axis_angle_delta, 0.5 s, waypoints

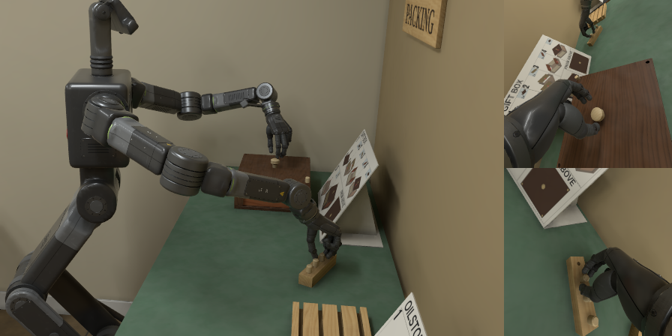R 594 -373 52, 0 -1 -100, 97 22 0, 21, tips 15 29 124, 24 65 125, 7 65 125, -10 40 66, -22 40 59. L 576 197 171, 2 -1 -100, -28 96 -2, 51, tips 15 -14 125, 24 -79 126, 6 -80 126, -10 -41 66, -22 -39 59. Base. Camera 158 -1709 766, 16 93 -32, 99 -16 3

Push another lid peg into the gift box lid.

right position: 0.0 0.1 -0.2; rotation: -0.01 -0.92 0.40 0.1; gripper: 0.7; thumb: 0.0 0.5 0.0; index: 0.0 -1.0 0.0; middle: 0.0 -0.8 0.0; ring: 0.0 0.0 0.0; little: 0.0 0.0 0.0
left position: 0.0 0.0 0.0; gripper: 5.1; thumb: 0.0 0.0 0.0; index: 0.0 -0.1 0.0; middle: 0.0 0.0 0.0; ring: 0.0 0.0 -0.1; little: 0.0 -0.1 0.0
base: 0.0 0.0 0.0
